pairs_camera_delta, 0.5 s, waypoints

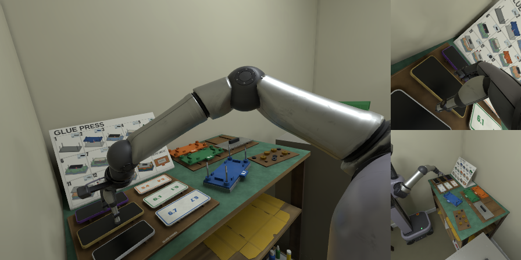R -226 222 470, 3 99 17, -70 -10 71, 72, tips 13 -1 106, 17 81 107, 3 86 105, -11 89 102. Base. Camera 366, -10 -97 -24

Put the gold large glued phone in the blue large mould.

position x=-18 y=+6 z=+19 rotation rx=+0.6 ry=+0.8 rz=-0.5 grip=+9 thumb thumb_x=+0 thumb_y=-8 thumb_z=-2 index index_x=+0 index_y=+7 index_z=-2 middle middle_x=+0 middle_y=+2 middle_z=+0 ring ring_x=+0 ring_y=+0 ring_z=+0 | base forward=+0 left=+0 turn_left=+0.0
